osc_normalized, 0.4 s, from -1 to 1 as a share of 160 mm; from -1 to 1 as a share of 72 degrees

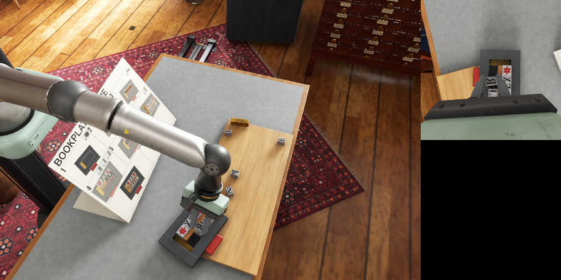R 747 -138 89, -8 -39 -92, -98 19 0, 25. Base. Camera 903 -435 927, -21 56 -80, 95 32 -3

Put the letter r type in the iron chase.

[-0.050, -0.065, -0.062, -0.014, 0.004, -0.061, 0.64, 0.000, 0.000, 0.000]
